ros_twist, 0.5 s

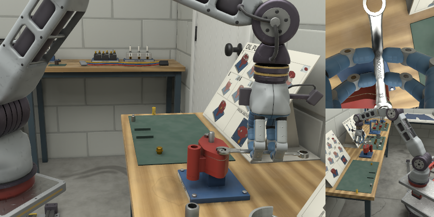R 407 -636 86, 0 -1 -100, -95 -32 0, 8, tips 19 -13 129, 18 11 130, -18 12 130, -18 -12 130. Camera -215 -723 343, 87 42 -26, 44 -90 2

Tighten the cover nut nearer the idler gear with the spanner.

twist: {linear: {x: -0.102, y: -0.002, z: 0.001}, angular: {x: 0.01, y: -0.02, z: -1.30}}
gripper: {position: 0.000}
thumb: {thumb_x: 0.000, thumb_y: 0.000, thumb_z: 0.000}
index: {index_x: 0.000, index_y: 0.000, index_z: 0.000}
middle: {middle_x: 0.000, middle_y: 0.000, middle_z: 0.000}
ring: {ring_x: 0.000, ring_y: -0.001, ring_z: 0.002}
